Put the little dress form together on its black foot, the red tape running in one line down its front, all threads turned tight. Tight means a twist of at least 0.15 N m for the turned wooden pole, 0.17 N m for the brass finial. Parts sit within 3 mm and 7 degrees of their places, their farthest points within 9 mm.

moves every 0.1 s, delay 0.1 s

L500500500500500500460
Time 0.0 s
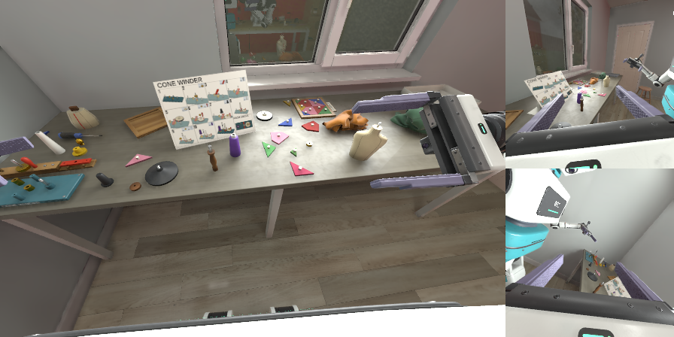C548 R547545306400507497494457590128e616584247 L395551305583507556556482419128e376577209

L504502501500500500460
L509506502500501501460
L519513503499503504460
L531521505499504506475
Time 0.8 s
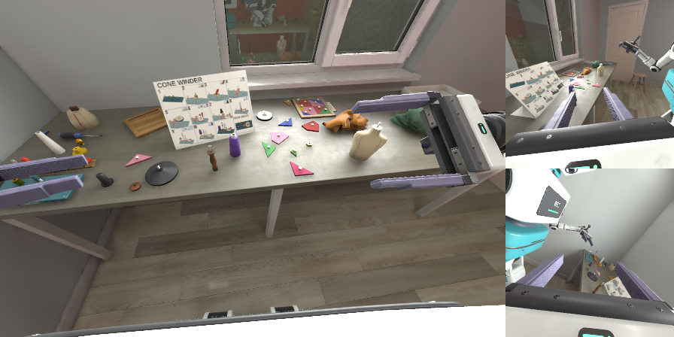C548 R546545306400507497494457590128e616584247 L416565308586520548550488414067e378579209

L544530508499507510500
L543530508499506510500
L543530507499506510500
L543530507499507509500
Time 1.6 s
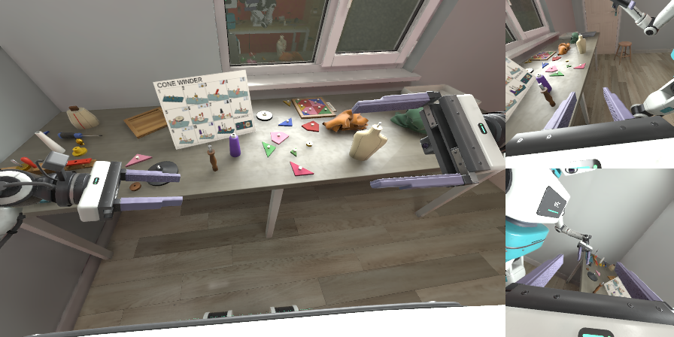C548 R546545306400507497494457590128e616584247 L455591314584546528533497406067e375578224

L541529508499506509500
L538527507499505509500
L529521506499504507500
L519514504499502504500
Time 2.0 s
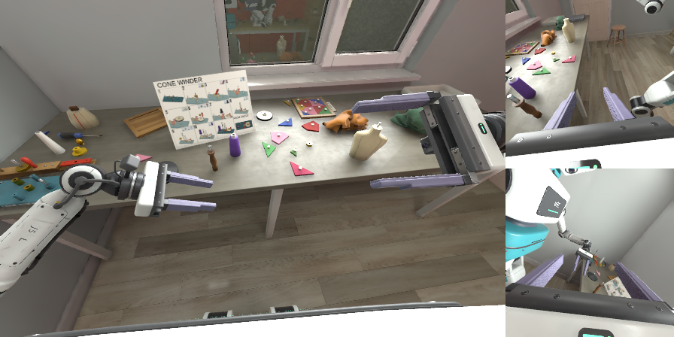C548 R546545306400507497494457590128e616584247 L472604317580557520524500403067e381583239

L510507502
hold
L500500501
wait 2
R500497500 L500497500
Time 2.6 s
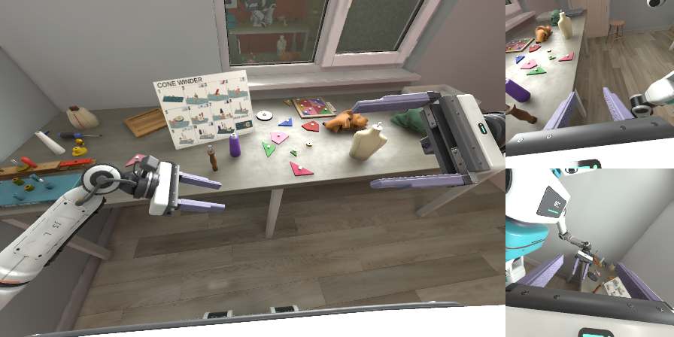C548 R547545306400507497494457590128e616584247 L476606318579559518523500403067e385586244

R500490500e500491500 L500490500e501492500
R500482500e500482500 L500482500e501483500
R500478500e500478500 L500478499e501479500
R500479500e500479500 L500479500e500479500
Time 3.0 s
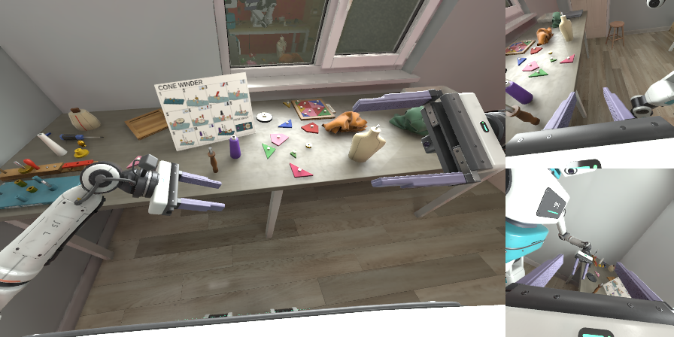C548 R547544306400507497494457590128e616582247 L476606318579559519523500403067e385585244

R500483500e499481499 L500483500e501480499
R500490500e499488498 L500490500e501487499
hold
hold
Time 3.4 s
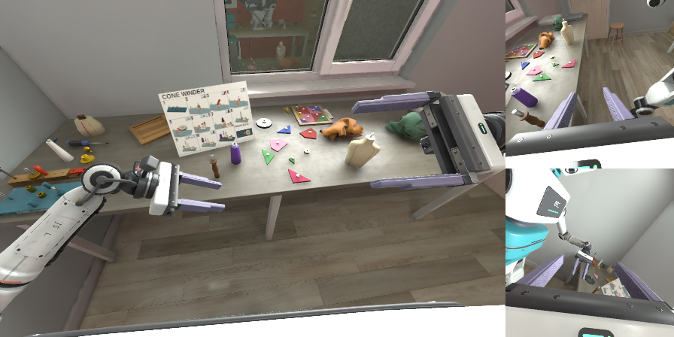C548 R547545306400507497494457590128e616584247 L476607318579559519523500403067e385586243

hold
hold
hold
B499500503
B498500510
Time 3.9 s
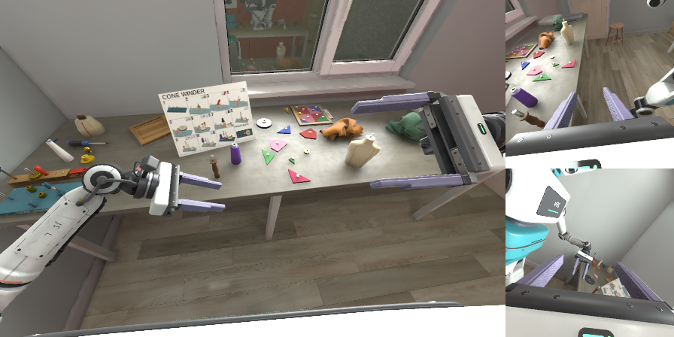C548 R547545306400507497494457590128e616584247 L476606318579559518523500403067e385586243

B495500521
L499500500 B492500532
B490500541
R499500500 L499500499 B489499549
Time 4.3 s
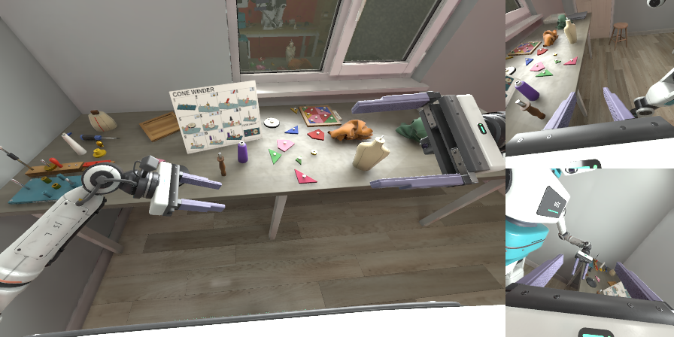C549 R546545306400507497494457590128e616584247 L476606318579559518523500403067e385586243

B487499557
B485499564
R499499499 B483499570
L499500500 B482499574
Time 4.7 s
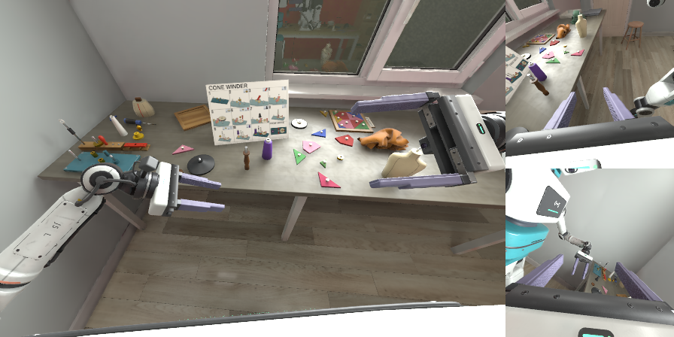C548 R546545306400507497494457590128e616584247 L476607318579559519523500403067e385586243

R500500500 B482499576
B482499577
R500500500500500500500 B482498577
B483498576
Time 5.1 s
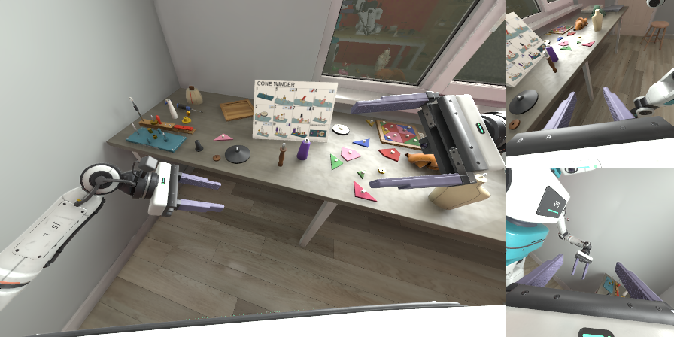C548 R546545306400507497494457590128e616584247 L476607318579558519523500403067e385586243

B483499573
B484499568
B485499562
R501500500 B487499555
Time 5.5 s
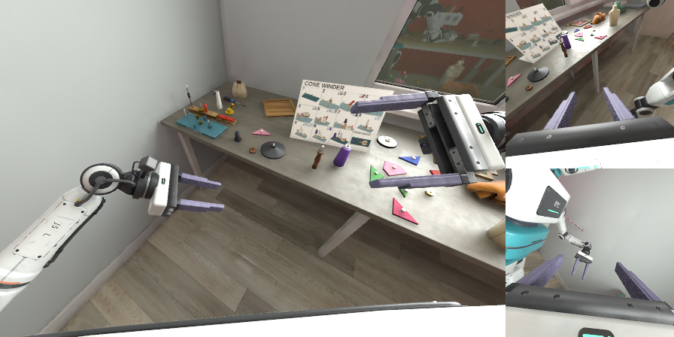C548 R546545306400507497494457590128e616584247 L476607318579558519523500403067e385586243

L501500500 B489500547
B491500538
R501500500 B494500529
L501500500 B496500519
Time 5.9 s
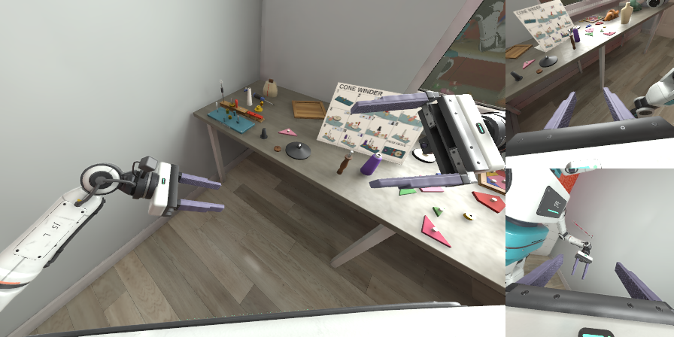C548 R546545306400507497494457590128e616584247 L476607318579558519523500403067e385586243

B498500508
L501500501 B503500502
R501500500 B510500502
B519500504
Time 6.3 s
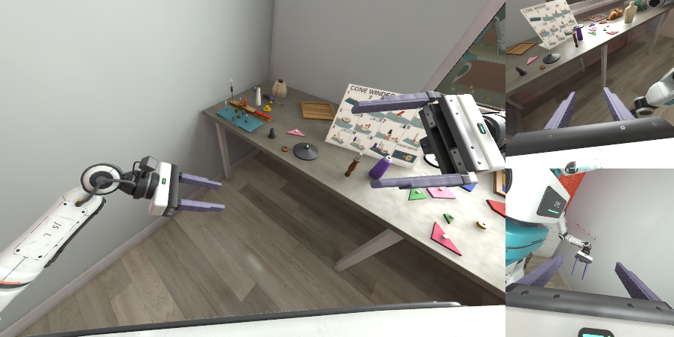C548 R546545306400507497494457590128e616584247 L476606318579558519523500403067e385586244

B527500507
B535500509
B542500511
B548501513
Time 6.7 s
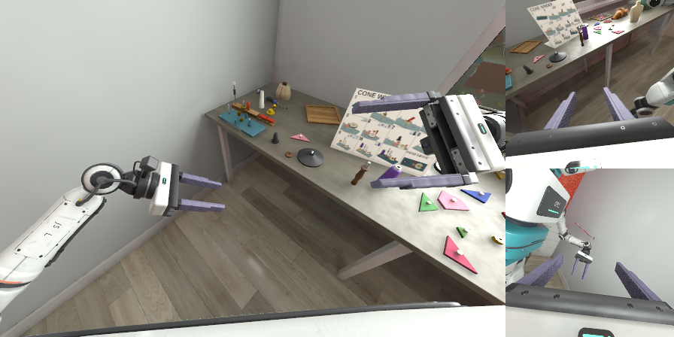C548 R547545306400507497494457590128e616584247 L476606318579559519523500403067e385586244

B553501514
B558501515
B563501516
B566501517
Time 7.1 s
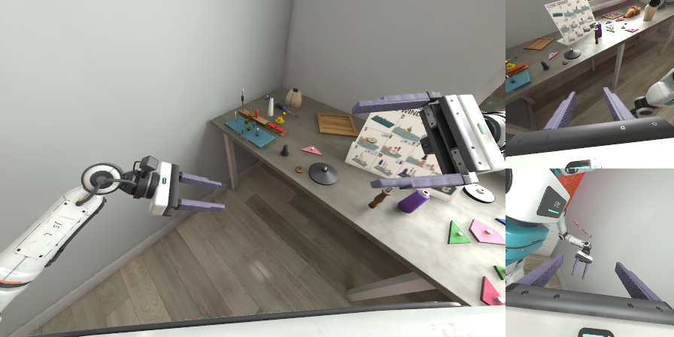C548 R547545306400507497494457590128e616584251 L476606318579559519523500403067e385586247

B567501517
B568501518
B569501518
B568501517
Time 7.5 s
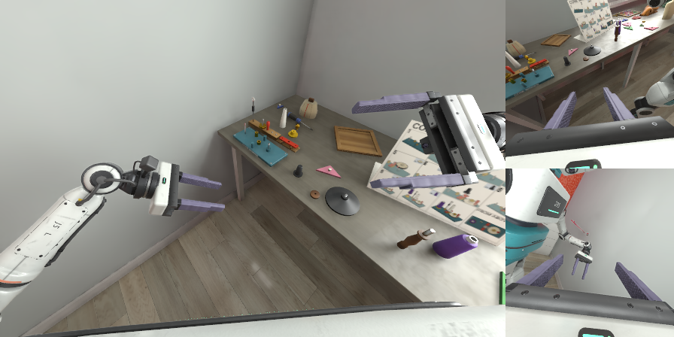C548 R547545306400507497494457590128e616584247 L476606318579559519523500403067e385586243

B565501517
B562501516
B558501515
B553501514
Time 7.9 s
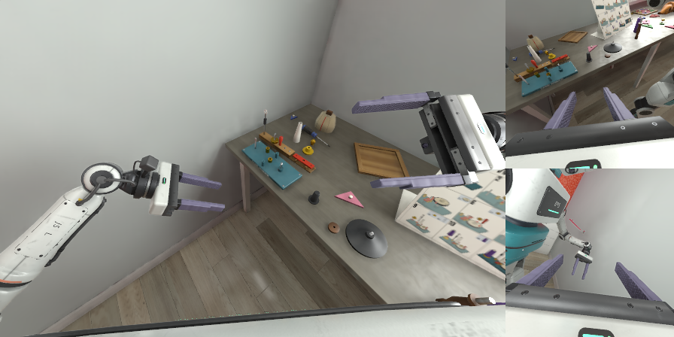C548 R547545306400507497494457590128e616584247 L476606318579559518523500403067e385586243

B547501512
B540500510
B533500509
B526500507
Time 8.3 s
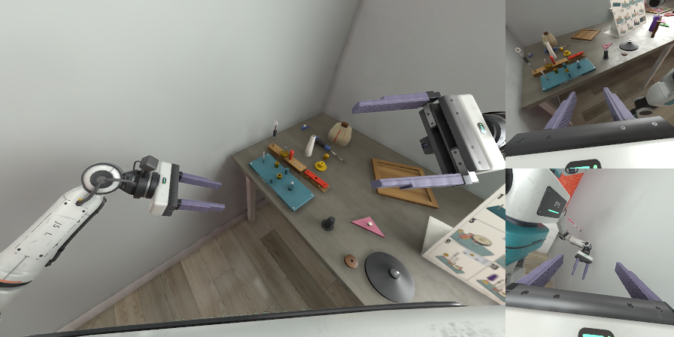C549 R547545306400507497494457590128e616584247 L476607318579559518523499403067e385586243

B519500505
B510500503
B503500499
B499500493
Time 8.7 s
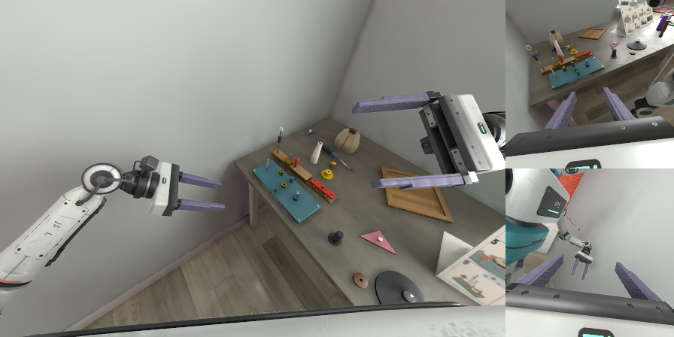C549 R547545306400507497494457590128e616584246 L476607318579559518523499403067e385586243

B499500486
B500500478
L501500500 B501500469
B501500462
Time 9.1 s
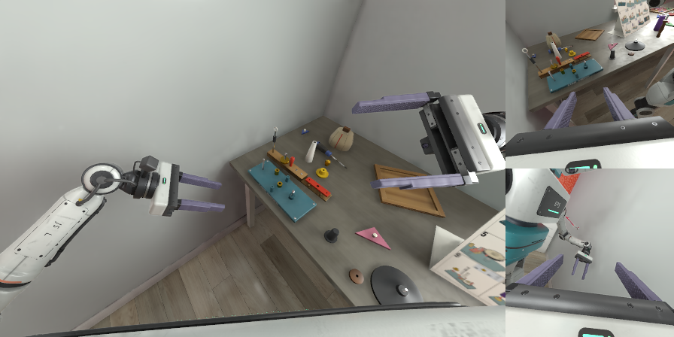C548 R547545306400507497494457590128e616584247 L476606318579559519523500403067e385586243

R501500499 B500500455
B500500449
B500500443
B500500437
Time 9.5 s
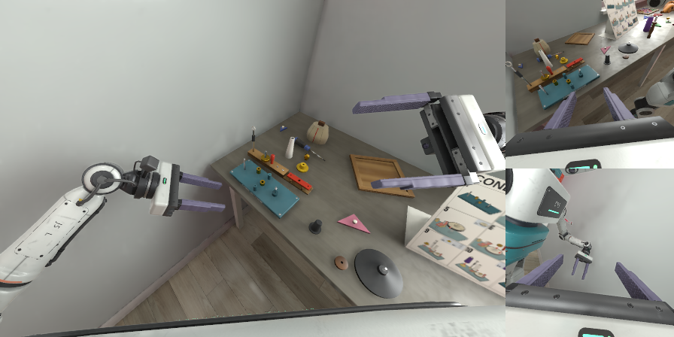C548 R547545306400507497494457590128e616584247 L476606318579559518523500403067e385586244

B500500432
L501500500 B500500428
R500500500500501500500 B500500425
B500500423
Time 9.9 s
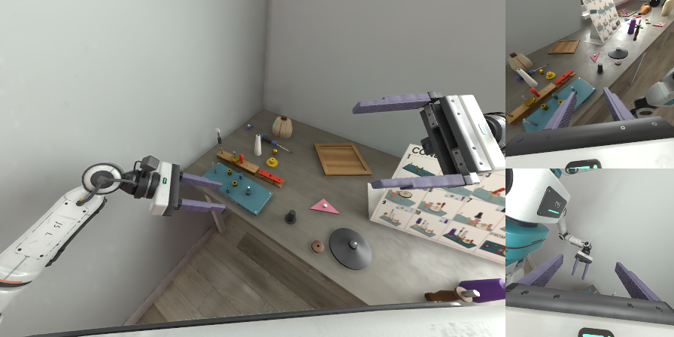C548 R547545306400507497495457590128e617584243 L476607318579559518523499403067e386586247

B500500421
L500500500500501500500 B500500419
B500500419
B500500420
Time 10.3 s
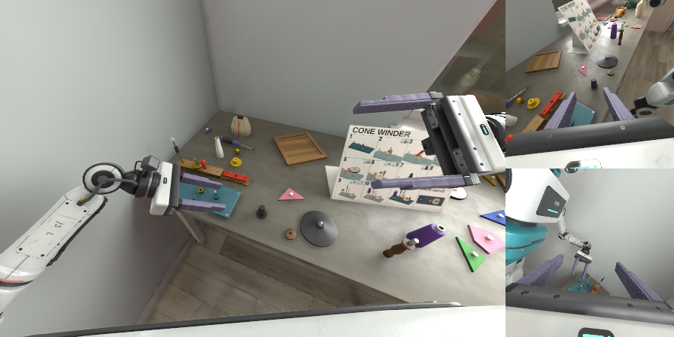C548 R547545306400507498495457590128e616584246 L477607318579559518522499403067e385586244

B500500421
R500500500 B500500423
B500500426
B500500429
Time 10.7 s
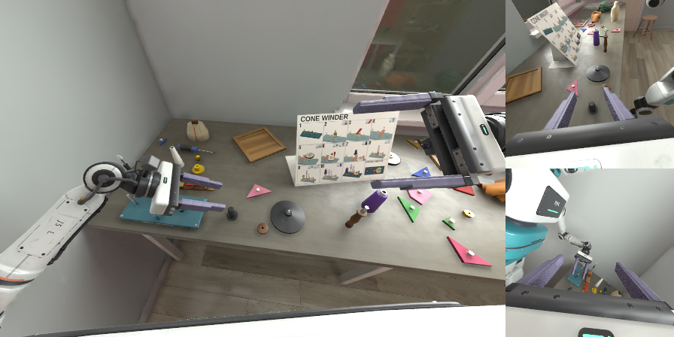C548 R547545306400507498495457590128e616584246 L477607318579559517522499402067e385586244

B500500433
B500500439
L499500500 B500500445
R499500500500499500500 B500500451
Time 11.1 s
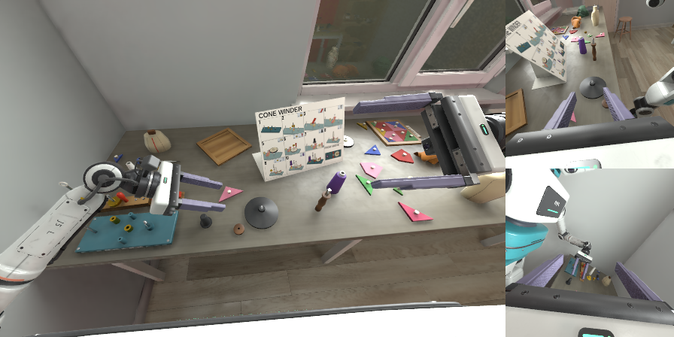C548 R547545306400507498495457590128e616584246 L477607318579559518522499402067e385586244

B500500457
B500500464
L499500500501499500500 B500500471
B500500479
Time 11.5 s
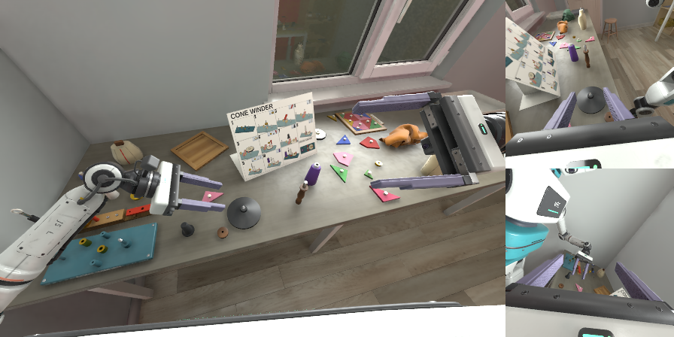C548 R547545306400507497495457590128e616584246 L476607318579559518522499402067e385586244

B500500488
R499500500 B500500495
hold
hold
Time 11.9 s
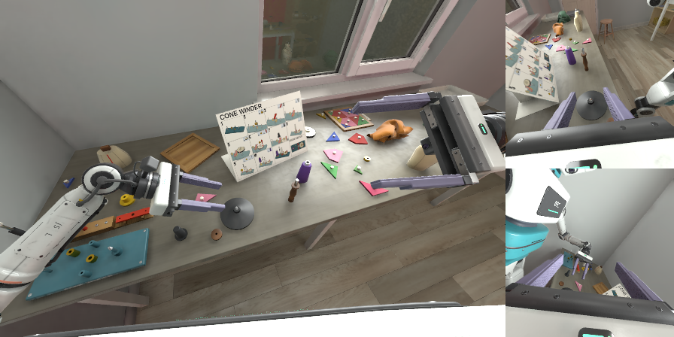C548 R547545306400507497495457590128e616584246 L476607318579559519523500403067e385586243

hold
hold
R498501503500500498460 L498506501
R496501507501499496460 L497515502
R493503510501499493460 L497526503500501500500
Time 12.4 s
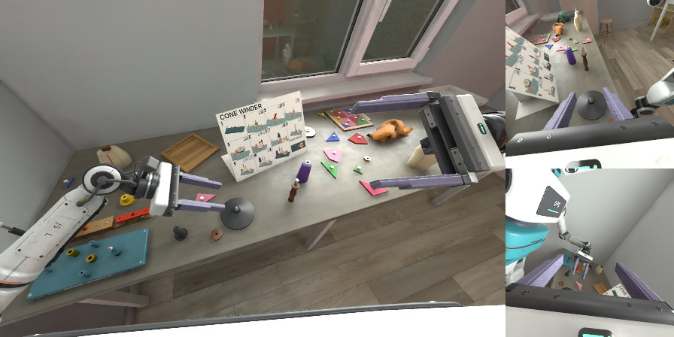C548 R546545306400508497494457590128e616583247 L476608318579559519523500403067e385586243

R492506513502499489460 L497532504
R491512516503498485460 L500527503
R491518517503498483468 L503518501
R492522516503498482500 L502509501
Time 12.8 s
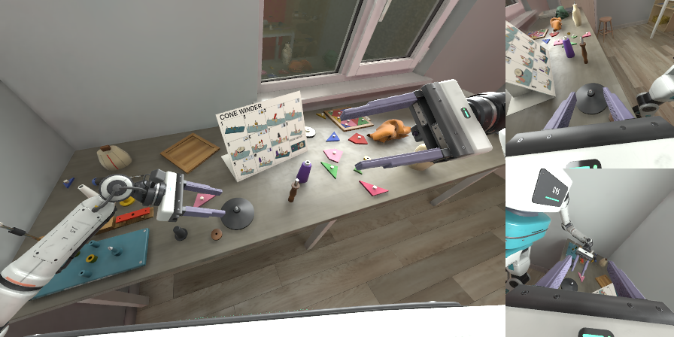C548 R542549313404528494482456588088e619574258 L475620320579558518522500402067e388590241

R493524514503498481500
R495525512503498481500
R496526512504498482500
R496526511504497482500
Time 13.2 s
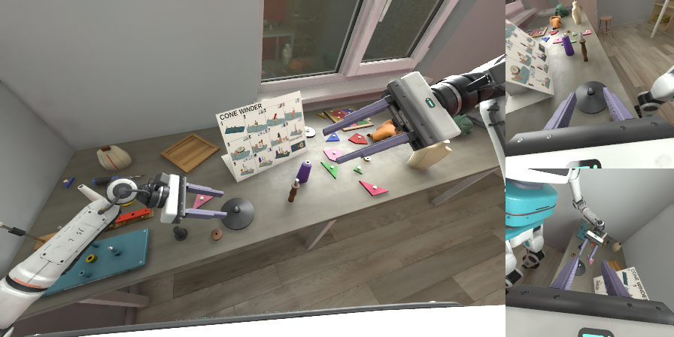C548 R539560319416554493467460585056e618567268 L476622320579559518522500402067e388590241

R497526510503497481500
R497526511503498481500
R497527511503498482500e494486516
R498526510504498482500e496483515
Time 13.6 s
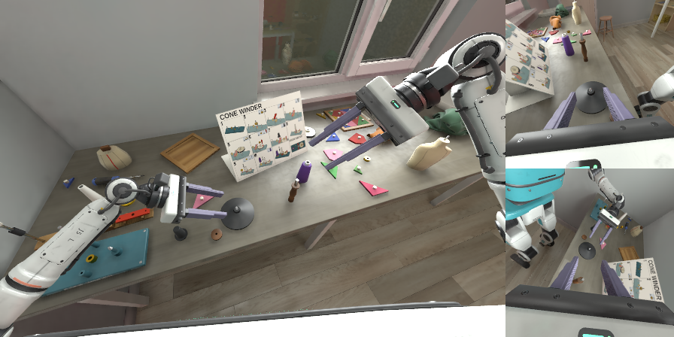C548 R538570323432573492454466582056e614564275 L475622320579559518522500402067e388590241

R499525510504498481500e494483516
R498525510503497481500e490485518
R498525511503497482500e488485518
R499525511504498482500e487487517
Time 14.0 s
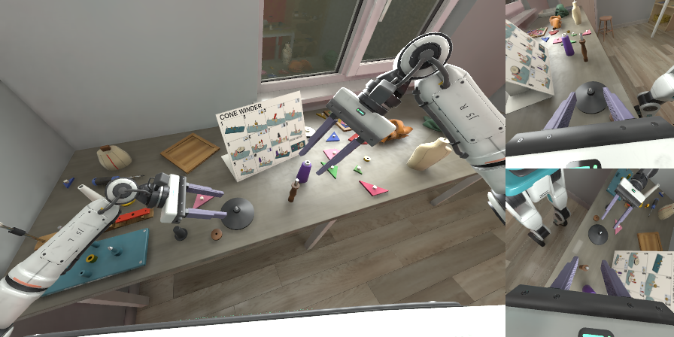C548 R537583328460591494441479578056e610555285 L476622320579559518522500402067e388590241

R499524510504498482500e486485517
R499524510503497482500e485483517
R500524510503497483500e483486516
R500524508503498486500e482497513
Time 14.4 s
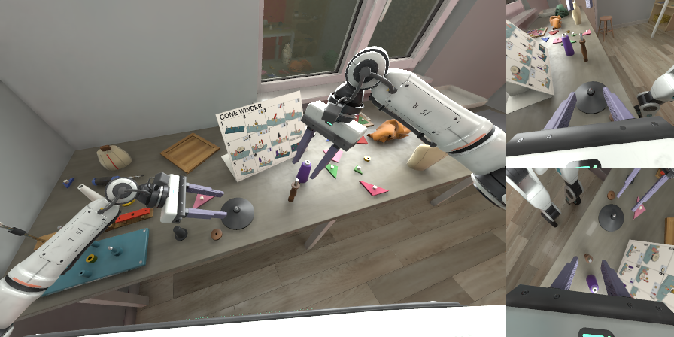C548 R537593332483599497435491575056e604550291 L475621320579559518522500402067e388590241

R499523507502499489500
R499519504501499494500
R499513501
R500507500
